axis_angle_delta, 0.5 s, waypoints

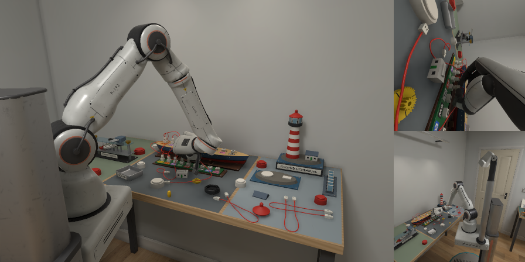R 604 -237 41, 74 -11 -67, 32 93 20, 0, tips 24 52 155, 26 80 157, 10 62 94, -14 59 84, -31 58 77. Base. Camera -574 -410 534, 95 11 -29, 11 -99 -2

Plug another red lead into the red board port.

position: 0.1 0.0 -0.2; rotation: -0.37 0.89 -0.27 0.1; thumb: 0.1 0.6 -0.2; index: 0.1 -0.7 -0.3; middle: 0.0 0.2 -0.5; ring: 0.0 0.2 -0.5; little: 0.0 0.1 -0.3
base: 0.0 0.0 0.0
